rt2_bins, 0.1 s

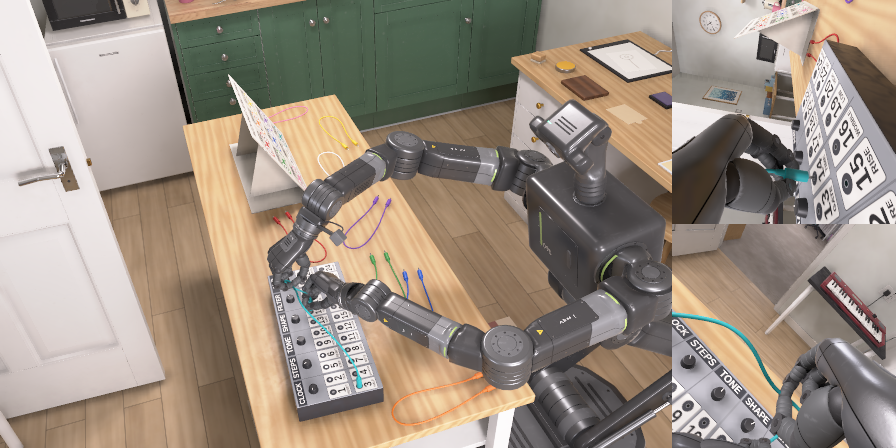R 718 -120 184, 0 0 -100, 98 18 0, 0, tips 18 41 105, 20 49 106, 7 45 63, -10 43 56, -22 42 51. L 677 -150 87, 64 -27 -72, 6 95 -31, 0, tips 13 -40 124, 24 -57 126, 6 -49 124, -11 -43 56, -22 -42 51. Base. Camera 887 928 1213, -20 -75 -63, -95 31 -6

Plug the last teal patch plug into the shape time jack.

0 128 128 127 128 128 128 255 128 128 128 128 128 128 128 128 128 128 128 128 128 128 128 128 128 127 128 128 128 255 128 128 128 128 128 128 128 128 128 128 128 128 128 128 128 128 128 128
